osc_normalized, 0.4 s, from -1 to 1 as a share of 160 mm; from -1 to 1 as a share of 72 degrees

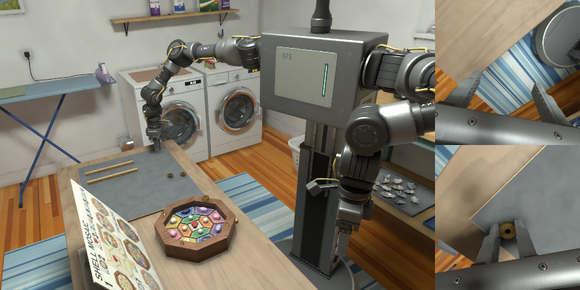R 259 -724 25, 0 0 -100, 73 68 0, 24. L 430 317 214, 1 -3 -100, -93 -36 0, 80. Base. Camera 1020 529 763, -61 -65 -46, -71 70 -5

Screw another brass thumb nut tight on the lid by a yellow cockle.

[0.009, 0.012, 0.193, 0.000, 0.001, 0.042, 0.99, 0.000, 0.000, 0.000, 0.000, 0.000, 0.000, -0.46, 0.000, 0.000, 0.000]
